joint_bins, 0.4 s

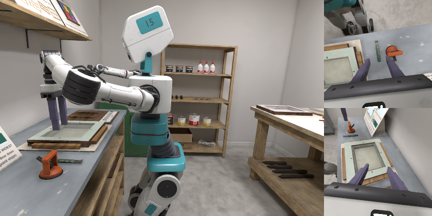R joints 113 68 -100 101 -53 62 -39, 503 -206 196, 28 66 -70, 92 -39 0, 70. L joints 115 59 -92 108 -69 106 -125, 391 279 166, -6 0 -100, -4 100 0, 60. Torso joints 329. Base. Camera -1 1031 412, -2 -98 -21, -100 1 4

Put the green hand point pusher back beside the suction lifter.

done
